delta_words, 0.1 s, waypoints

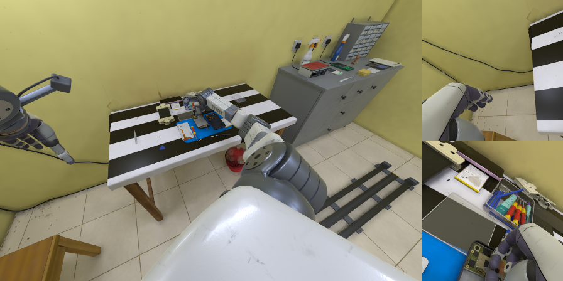R -86 560 757, -8 100 -4, -32 1 95, 0, tips 17 35 106, 19 54 109, 7 45 65, -10 42 58, -21 42 52. L -401 285 241, 0 100 0, 82 0 -57, 96, tips 15 12 123, 21 -106 124, 4 -106 125, -13 -107 122, -28 -104 102. Base. Camera 570, 0 72 69, 100 0 0

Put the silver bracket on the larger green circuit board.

R right 0 open 6t500497500i500506500m500499504r500500502l500499502 B500500500
